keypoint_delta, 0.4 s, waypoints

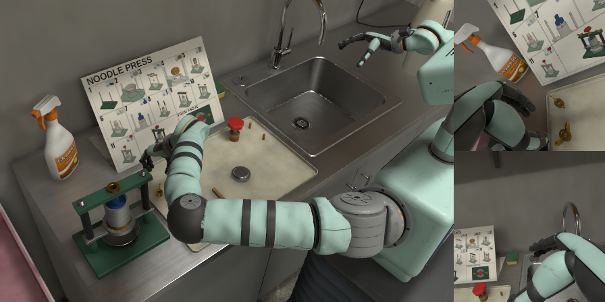R 409 652 1065, -76 60 -26, -35 -3 94, 81, tips 13 -10 103, 18 89 104, 3 90 105. L -119 883 792, 0 100 -1, 95 0 -30, 34, tips 13 -16 105, 18 -62 105, 4 -63 105. Base. Camera 996, 6 71 70, 100 -8 0

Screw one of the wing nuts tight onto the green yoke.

R500500500 L499562499504500500495499503t500499500i500500500 B500500500
